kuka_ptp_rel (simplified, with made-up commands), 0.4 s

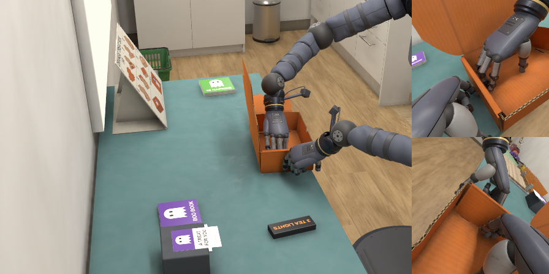R joints 61 18 -82 68 95 -48 -50, 550 28 18, 1 6 -100, 7 100 6, 82, tips 14 -7 124, 21 94 128, 4 88 126, -12 96 122, -28 101 104. L joints 34 47 -60 105 42 -43 51, 507 121 23, -8 -39 -92, -98 19 0, 57, tips 15 2 125, 12 -95 125, 6 -44 74, -10 -40 66, -21 -39 59. Torso joints 745. Base. Camera 875 1505 952, -5 -87 -50, -100 8 -4

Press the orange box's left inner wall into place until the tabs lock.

R: PTP_REL {A1 -0.01, A2 0.03, A3 0.01, A4 0.00, A5 0.03, A6 0.00, A7 -0.05}
R: GRIP(89.1)
L: GRIP(56.8)
L: SET_index({index_x 2.6, index_y 0.4, index_z 0.1})
